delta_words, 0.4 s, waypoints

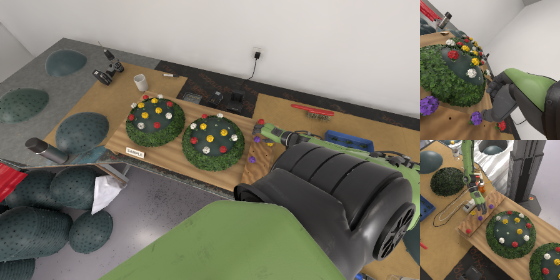R 244 713 433, -17 91 39, -74 -38 55, 42, tips 15 19 124, 24 76 126, 6 75 125, -10 40 66. Head -33 60. Camera 939, 0 87 50, 100 0 0

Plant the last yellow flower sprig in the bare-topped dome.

R right 70 down 27 tipaway 1 cw 2 tipright 12 open 1t500500500i500500500m500500500r500500500 E501500
